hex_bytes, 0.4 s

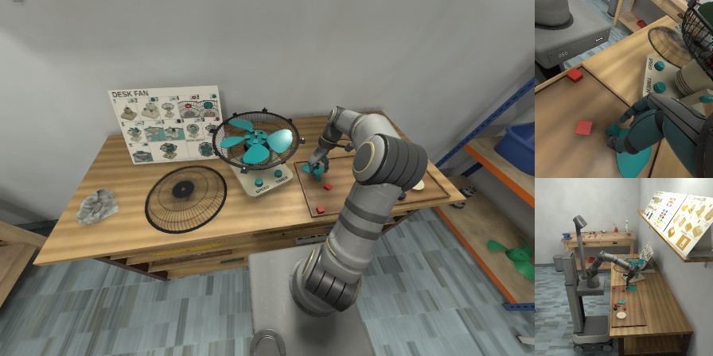R 208 546 445, 37 92 -13, -92 35 -18, 18, tips 13 18 105, 13 61 106, 5 37 62. Base. Head -9 53. Camera 607, 0 79 61, 100 0 0

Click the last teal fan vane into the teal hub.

7DB8548C57FD811809C75800800800800800800800800800800800800800800
